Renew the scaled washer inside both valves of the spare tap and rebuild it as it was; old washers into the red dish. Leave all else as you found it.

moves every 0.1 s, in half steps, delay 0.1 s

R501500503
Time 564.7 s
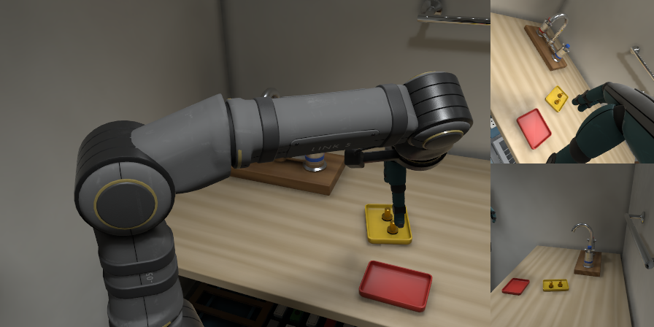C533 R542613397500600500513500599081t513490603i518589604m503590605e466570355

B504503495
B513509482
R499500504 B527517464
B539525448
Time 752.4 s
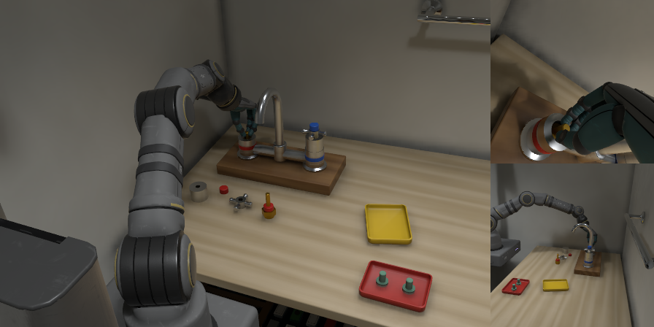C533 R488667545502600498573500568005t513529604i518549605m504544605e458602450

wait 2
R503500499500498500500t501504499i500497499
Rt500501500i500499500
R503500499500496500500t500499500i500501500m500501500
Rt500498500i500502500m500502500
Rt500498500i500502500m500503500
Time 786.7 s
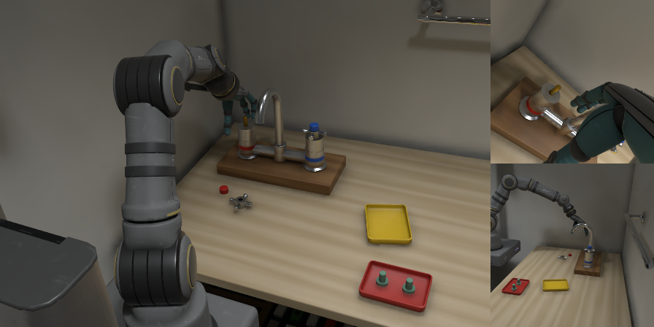C533 R484649522500600500553500585080t513493604i518585606m503586605e459579427

R484562378500460500500
R487586398500468500500
R492602432497478501500
R495610460497488501500
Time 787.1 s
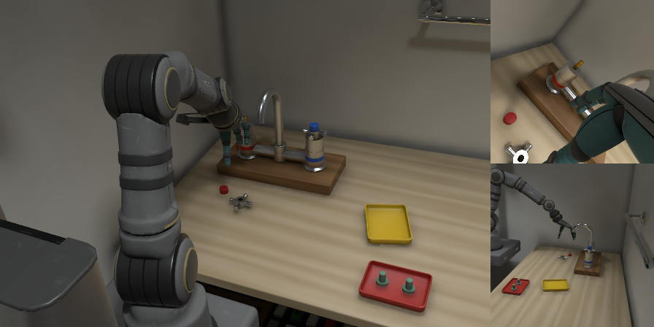C533 R482658503500600501534499594080t513493604i518585606m503586605e460573412

R500612483
R500608494
R501590498
R501568498
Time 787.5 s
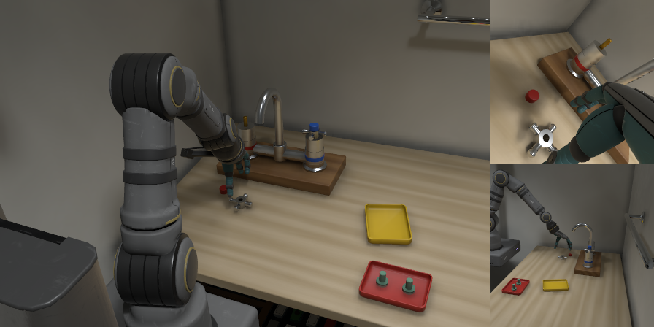C533 R481675500500600500531500595080t513493604i518585606m503586605e461575417

R500540500
hold
hold
hold
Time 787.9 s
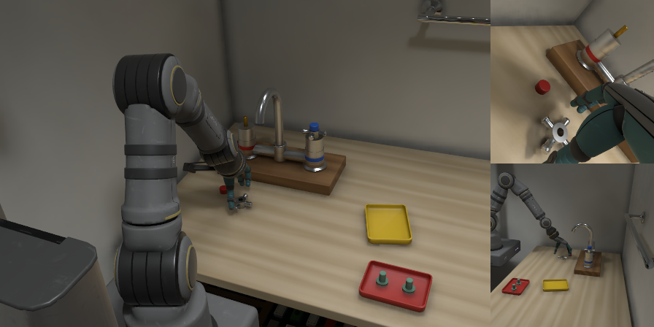C533 R481682500500600500531500595080t513493604i518585606m503586605e461577423

hold
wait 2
R500514500t500506500i500497500m500495500
R500528500500498500500t500512500i500491500m500489500
R500536500t500512500i500490500m500489500
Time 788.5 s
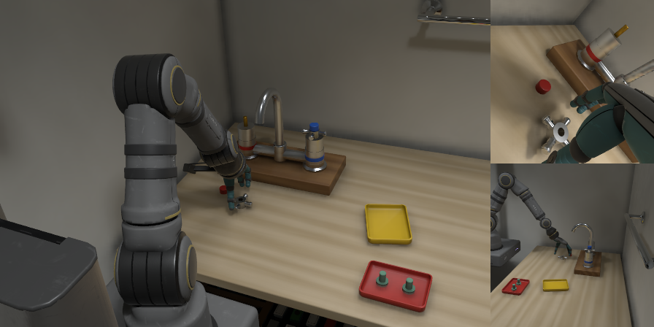C533 R481683500500600500531500595075t513496605i518583606m504584605e460577424

R502532501t500510500i500491500m500488500
Rt500504500i500490500m500493500
R503510499t500506500i500497500m500501500
Rt500501500i500497500
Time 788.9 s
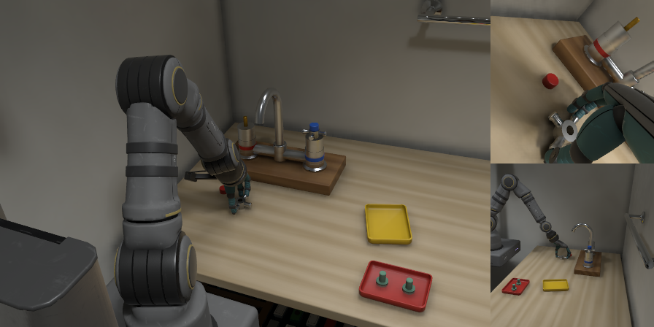C533 R481687500500600500531500595054t513505605i518571606m503573606e460579427

Ri500501500m500499500
Rt500503500i500498499m500494499
Rt500509499i499495499
Rt500512499i499493499m500494499
hold
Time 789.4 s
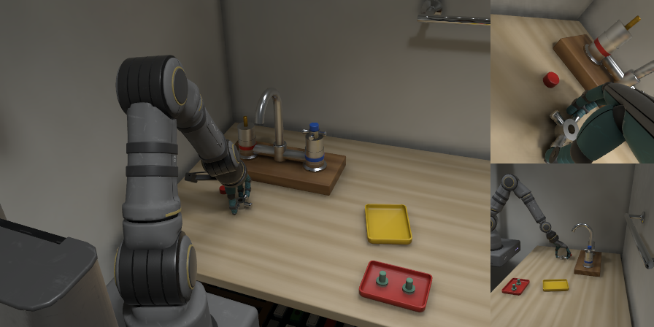C533 R481688500500600500531500595051t513507605i518568605m503573605e460580428

R500498500t500513499i500495500m500491500
R502488501i500496500m500489499
R502472501
R501446504t499511499i500498500m501488499
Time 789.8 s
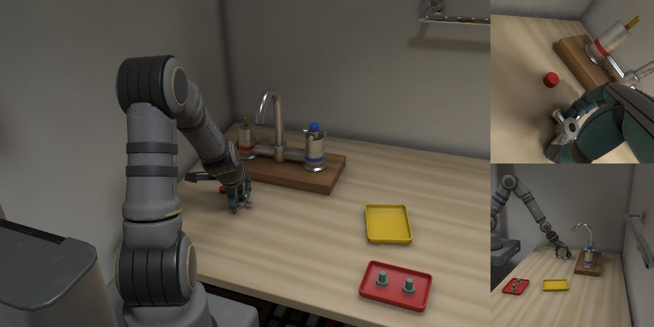C533 R481688500500600500531500595046t514510604i517562605m503575606e460580428

R497424509
R488406530
R480400550
R475400576
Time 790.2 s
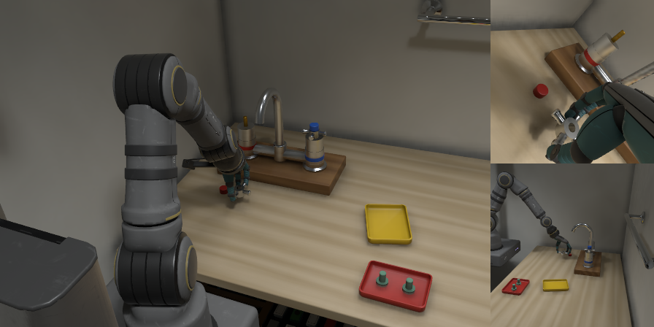C533 R481678501500600500531500595045t514510605i517560605m503575606e461576422

R474404593
R482406604
R492410607
R507414613502498501500
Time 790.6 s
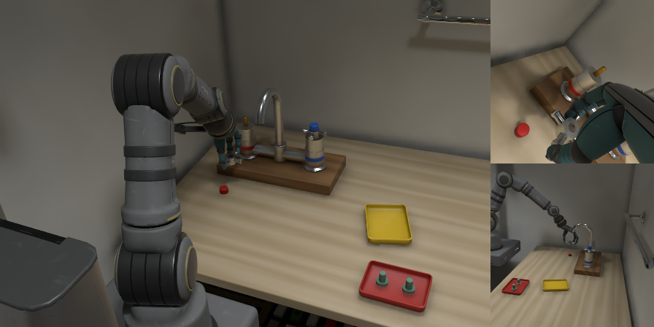C533 R477663514500600499531501595045t514510605i517560605m503575606e460576422

R522424614
R539442613
R551464609
R551486590
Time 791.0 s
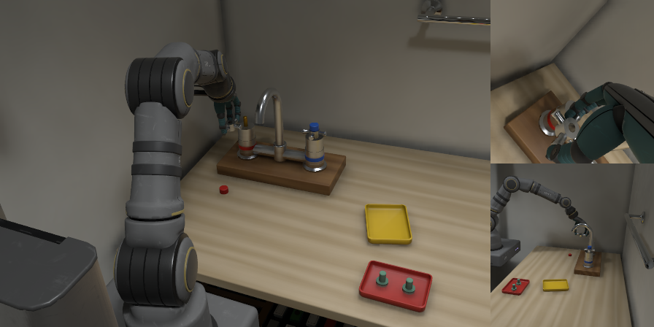C533 R479651532500600499530501595045t514510605i517560605m503575606e463582431

R544504567
R528508540t498511499
hold
hold
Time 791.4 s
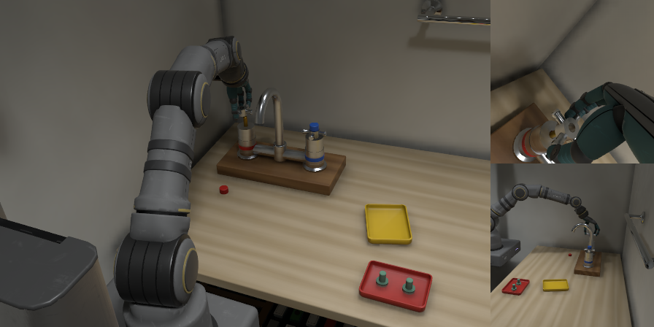C533 R486650544500600499530501595045t514510605i517560605m503575606e467592442

hold
hold
R503504499503498499500
R503510497503496499500
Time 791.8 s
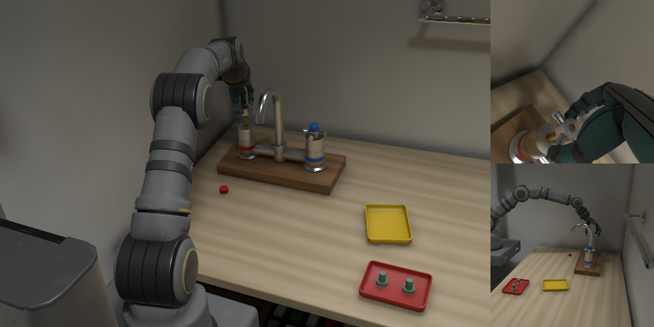C533 R486651545500600500530500595045t513510605i517560605m503575606e467593442

R503522497
R501532498
R501540498
R501540498
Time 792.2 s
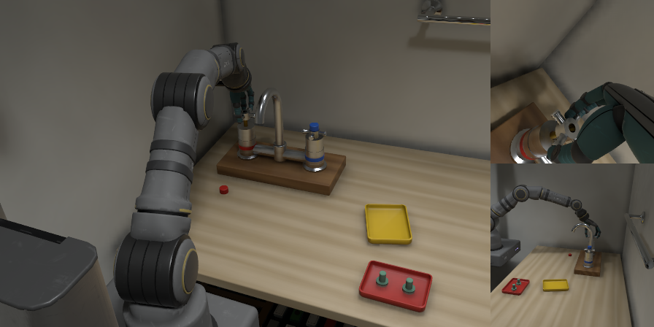C533 R487654545500600501528499596045t513510605i517560605m503575606e468593442

R501530498
hold
hold
hold
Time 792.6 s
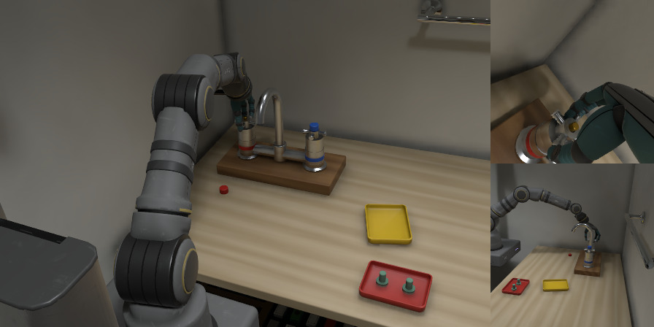C533 R487659544500600501528499596045t513510605i517560605m503575606e468594443

hold
R502500501500502500500t499505500m500494500
R502498501500504500500t501500500m500499500
Rt500499500i500501500m500501500
Rt500499500i500502500m500502500
Rt500498500i500503500m500502500
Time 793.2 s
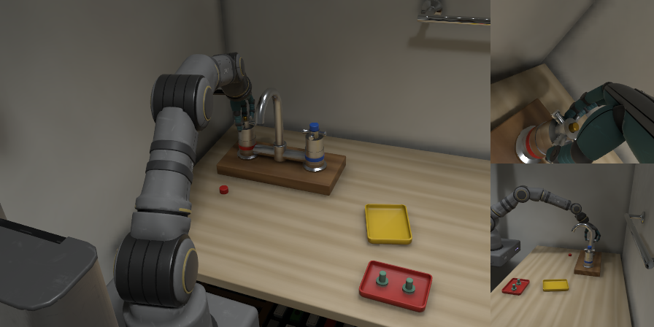C533 R487659545500600501529499596048t513508605i517560605m503576606e467594443

R503498499t500497500i500504500m500503500
R501486498500498500500t500492500i500513501m500508500
R501472496i500515501m500506500
R495446485500504500500i500513500m500503499
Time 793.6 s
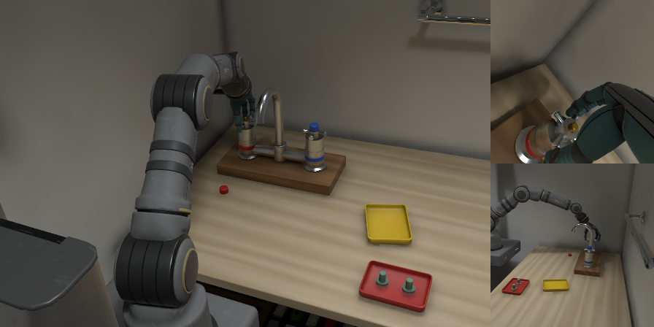C533 R487658545500600501529499596059t513503605i517569606m503581606e467594443

R487430472500512500500m500498499
R474438448500526500500m500497500
R466460429500538500500m500496500
R460504416499546502500
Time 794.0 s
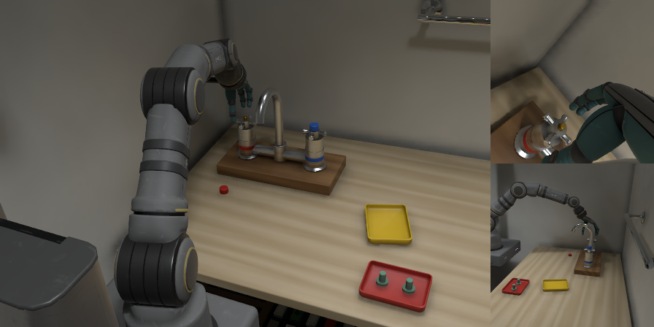C533 R484649540501600501536499593067t513500605i517578605m503581605e465589439

R458540409499550502500
R457574406497550501500
R458594409497548501500
R462606421497542501500
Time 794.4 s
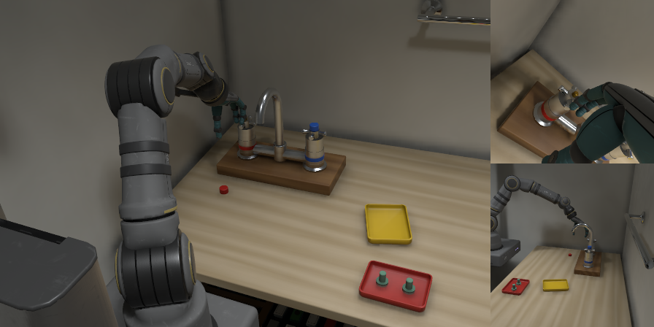C533 R477655526500600501559499581066t513500605i517578605m503579605e455581431

R469612436500536500500e453510507
R479612457500524500500e460524524
R490608475500514500500
R496590488
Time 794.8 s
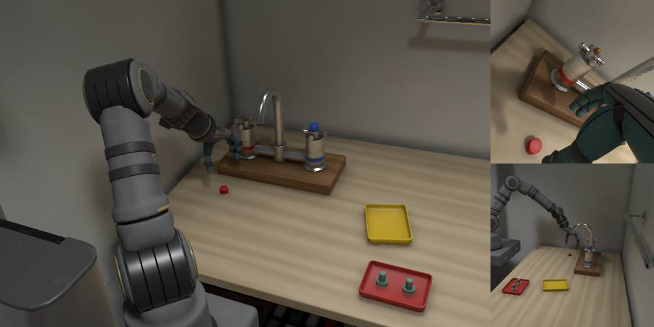C533 R472672517500600500572500569066t513500605i517578605m503579605e447582430

R499568496
R501540498
hold
hold
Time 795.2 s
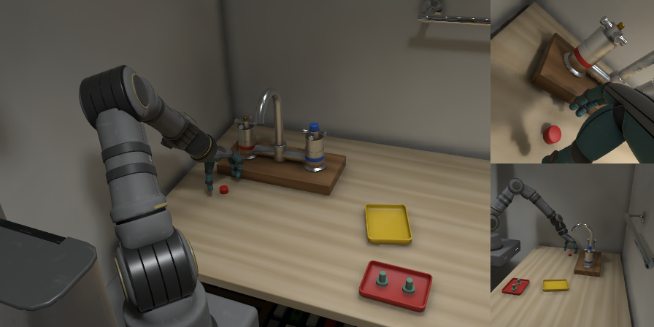C533 R472683516500600500573500568066t513500605i517578605m503579605e443587435

R502502501
hold
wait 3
R500512500t500505500i500494500m500495500
R498526499t500510500i500489500m500489500
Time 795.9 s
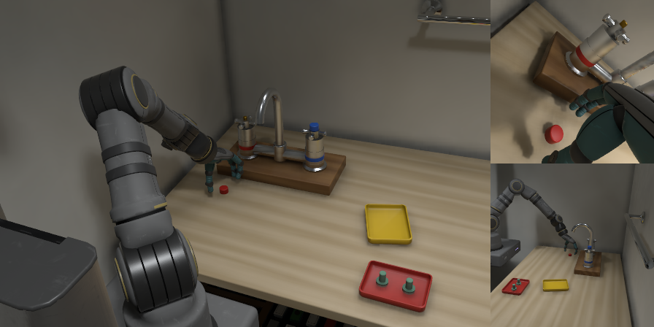C533 R472683516500600500573500568066t513500605i517578605m503579605e443587436

R498532499t500511500i500488500m500488500
R498528499t500511500i500488500m500488500
R500518500t500510500i500488500m500488500
Rt500510500i500488500m500488500
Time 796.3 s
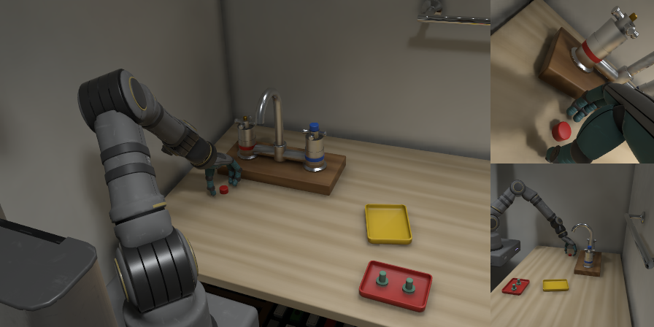C533 R472687516500600500573500568044t513510605i517566605m503567605e442589437

Rt500510500i500488500m500487500
Rt500511500i500495500m500494500
Rt500512500i500494500m500494500
Rt500506499i500496499m500497499
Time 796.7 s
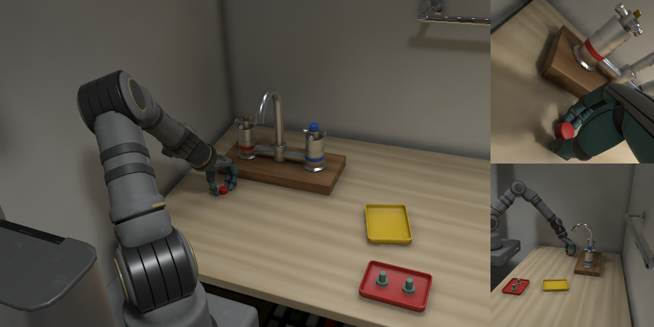C533 R471688516500600500573500568021t513519605i517553606m503553606e441590438

Rt501509497i500491498m501495498
Rt501513495i500489496m501494497
R503500499i500491497
R503488499t501515496i499491497m500495499
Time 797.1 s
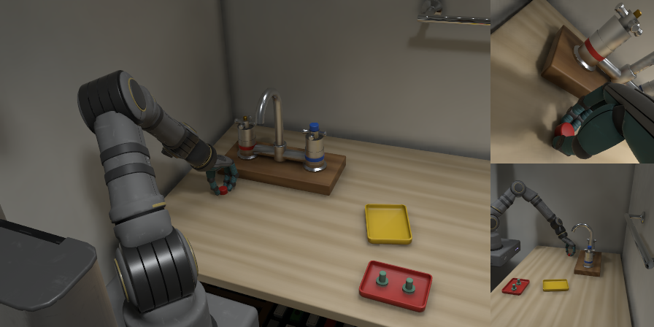C533 R471688516500600500573500568016t513522605i518550605m504551605e441590438

R502470501t501514496
R502442501
R502416501t501514496
R505398504
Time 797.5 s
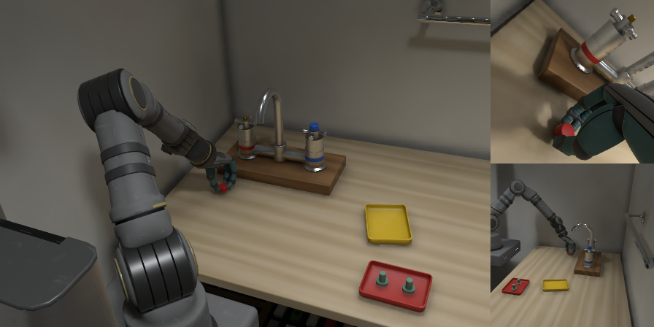C533 R472685516500600500573500568015t513523604i517550605m503551606e442588436

R509388512
R520388534
R533390558
R545396582
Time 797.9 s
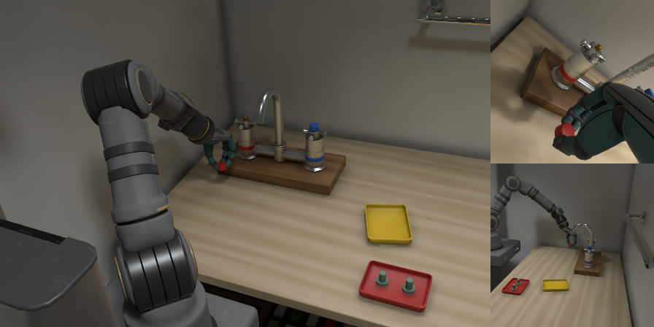C533 R472669518500600500573500568015t513523604i517550605m503551606e447582430

R555404596
R560422606i500491497m500494497
R561442609
R553472595
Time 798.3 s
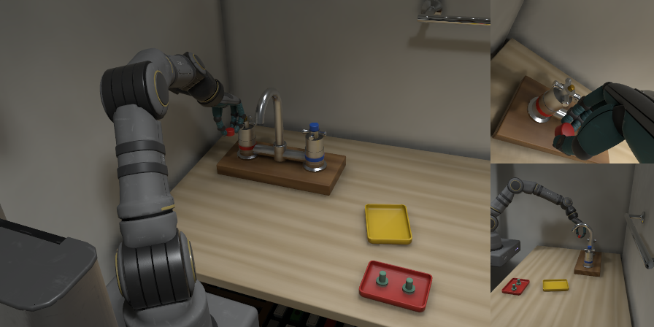C533 R480654531500600500574500568015t513523604i517550605m503551606e452586436

R542494574
R527504543
R514504522
hold
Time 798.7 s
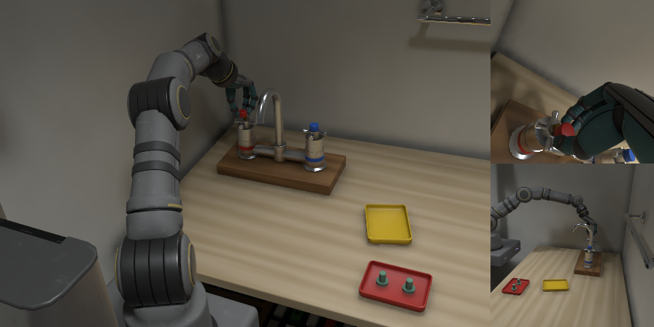C533 R487651544500600499573501568015t513523604i518550605m503550605e458598447

hold
hold
hold
R503502503503500499500
R502504505
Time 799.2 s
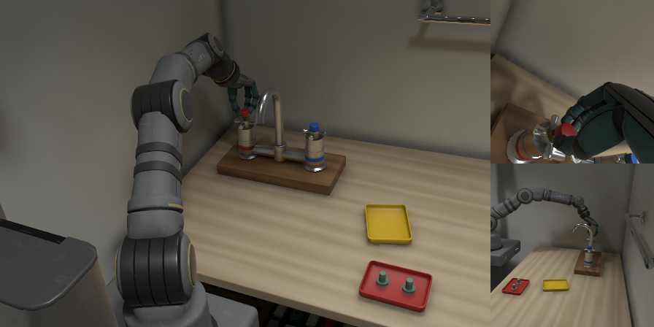C533 R487651545500600500573500568015t513523604i518550605m503550605e458599448

R502508505
R503508503
R502512501
R503516499
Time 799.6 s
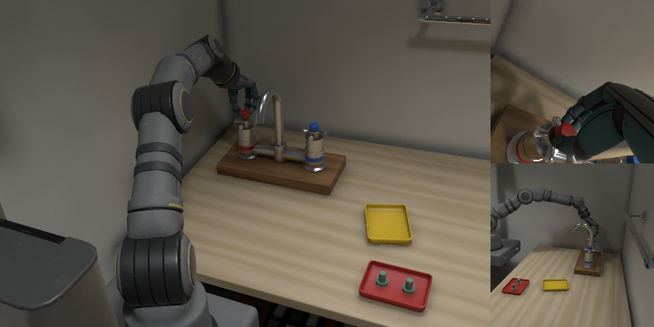C533 R488652546501600501573499568015t513523604i518550605m503550605e458599448

hold
hold
R500502500
hold
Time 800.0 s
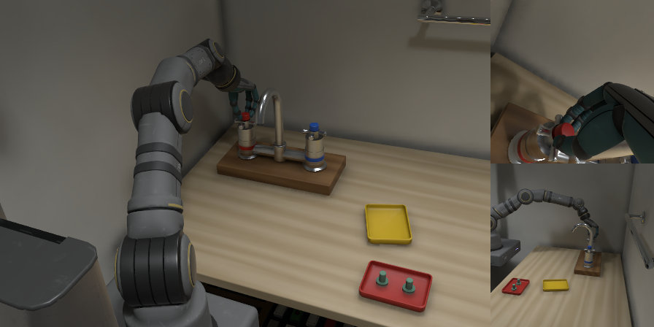C533 R488654546501600501573499568015t513523604i518550605m503550605e458599448

hold
hold
Rt501510498i499493498m501496499
R503500499500498500500t500504499i500498499m500499499
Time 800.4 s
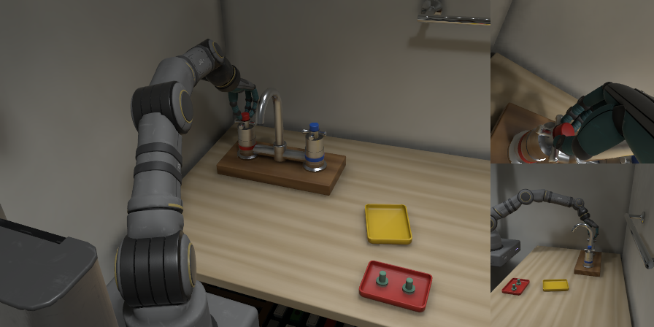C533 R488654546501600501573499568015t513523604i518550605m503550605e458600448

Rt500499500i500501500m500501500
Rt500499500i500501500m500501500
R503500499502498501500t500498500i500502500m500502500
R502498501t500498500i500502500m500503500
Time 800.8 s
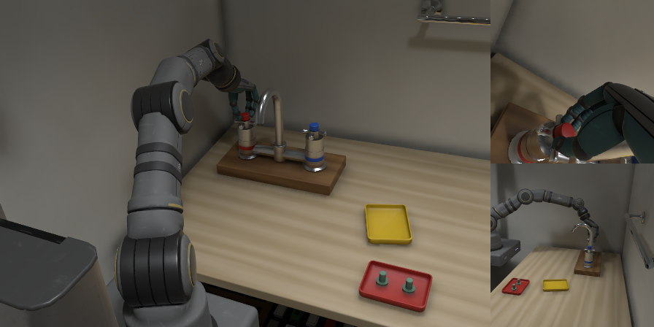C533 R488655546501600501573499569018t513521605i518551605m503551605e458599448

R501488498500500500500t500495500i500508500m500508500
R502478501500504500500t500495500i500509500m500509500
R508466503t500497500
R516462508t500501500
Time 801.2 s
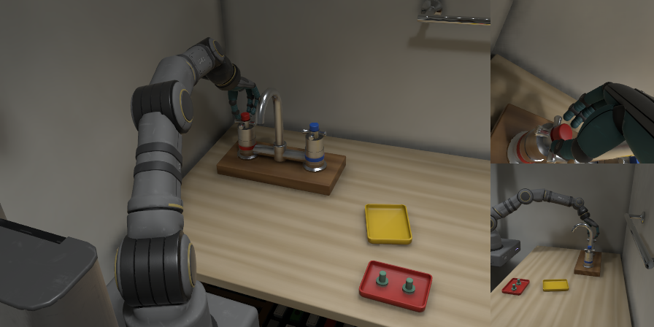C533 R488653546501600501573499568030t513516605i518559605m503559605e458599448

R527474514497502501500t500501500m501501500
R530492517t500501500
R525504513497500501500
hold
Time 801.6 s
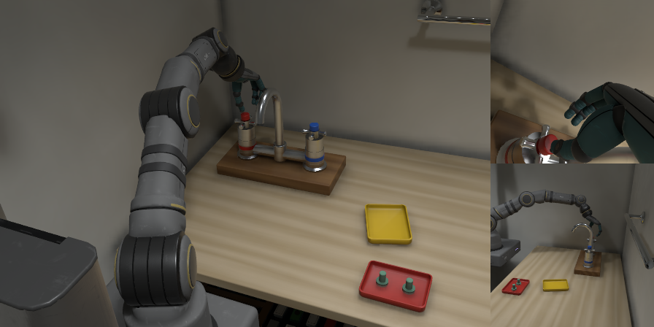C533 R491649548500600500574500567031t513517605i518561605m504561605e460603450

hold
hold
hold
R502502501
R503508503
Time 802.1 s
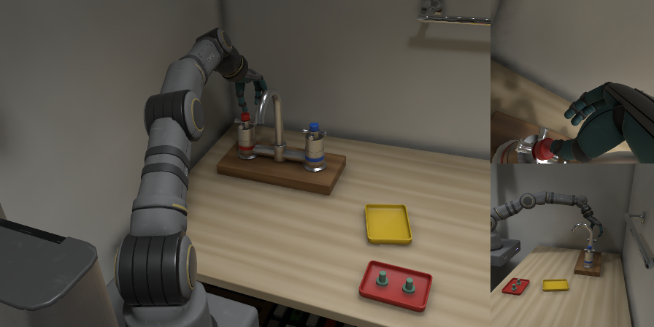C533 R492650549500600500574500568031t513517604i518561605m504561605e462605451

R503512503
R504516501
R503516499
R501520498
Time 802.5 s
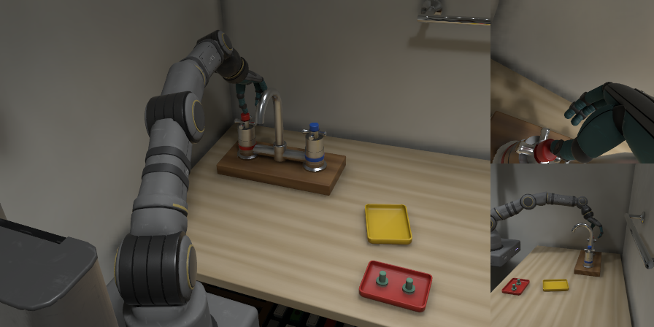C533 R493651549500600500574500568032t513517604i518561605m504561605e462606452

R503524499
R502526501
hold
hold
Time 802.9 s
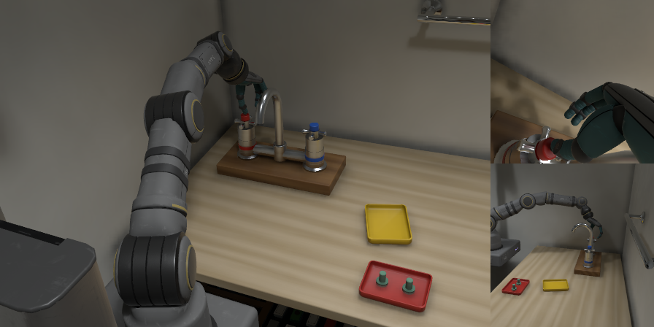C533 R492652549499600501574500568031t513518604i518561605m504561605e462606452

hold
R502510501t499493501i500506500m500506500
R501494498t498485501i500512500m500512500
R488464485t498476500i500516500m500516500
R471434467t498471498i500515500m500515500
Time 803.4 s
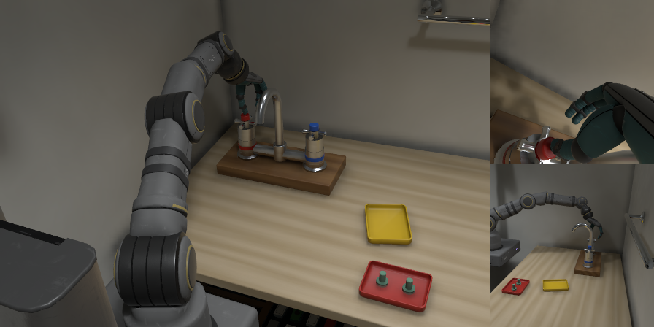C533 R493652549499600500574501568036t514517604i518566606m504566606e462606452

R452406443t500482498
R437402425t501497500
R429406413t501505501
R423416405
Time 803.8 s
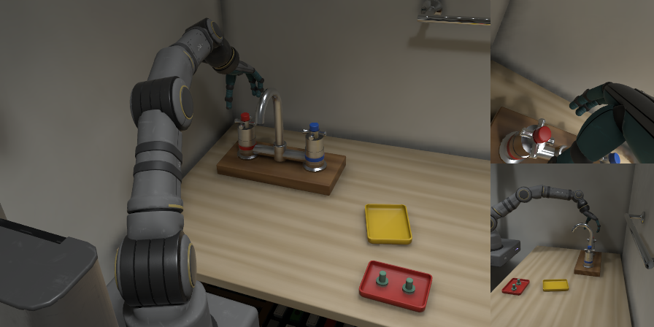C533 R487641542500600500574500568076t512492603i518580606m504580606e458594444

R419436399
R419456399t500502500
R429476412
R445490432
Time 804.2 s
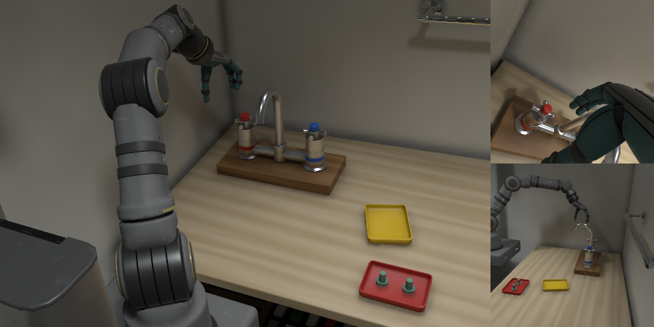C533 R474630528500600501574499568071t513498605i518581606m504581606e452580429

R468496459
hold
hold
hold
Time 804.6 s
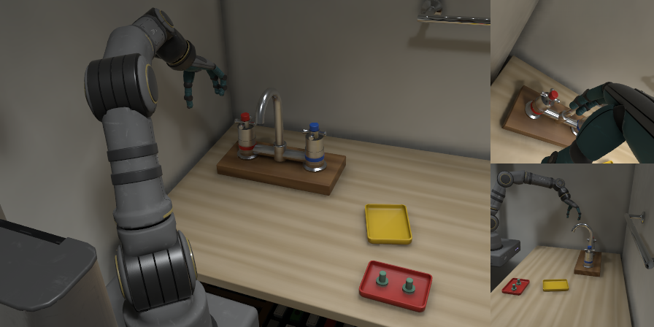C533 R467628519500600501574499568070t513498605i518581606m504581606e451576421

hold
hold
hold
hold
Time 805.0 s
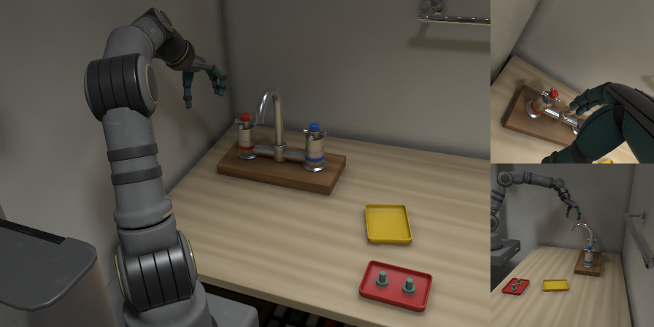C533 R467628519500600500574500568070t513498605i518581606m504581606e451576420

hold
hold
hold
hold
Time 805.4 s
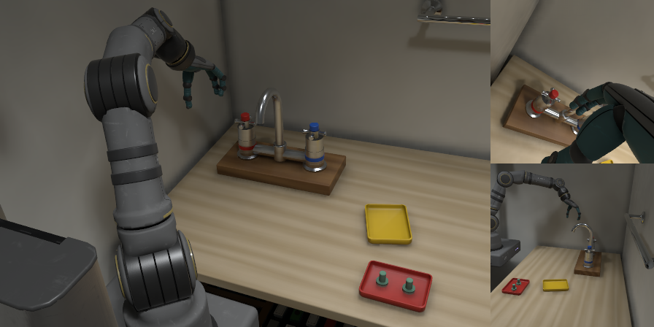C533 R467628519500600500574500568070t513498605i518581606m504581606e451576420

done
